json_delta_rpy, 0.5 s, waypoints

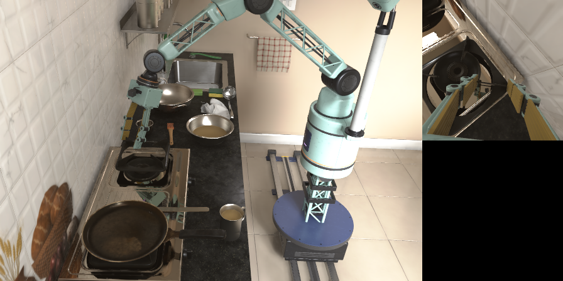R 986 422 203, 28 27 -92, 73 -69 1, 78. Base. Camera 661 1779 1083, 0 -84 -54, -100 -2 4

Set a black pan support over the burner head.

{"arm": {"position": {"x": -2.0, "y": 42.0, "z": -7.7}, "rotation": {"roll": 1.0, "pitch": 0.0, "yaw": 0.2}, "grip": 0.38}, "base": {"forward": 0.1, "left": 0.0, "turn_left": 0.0}}
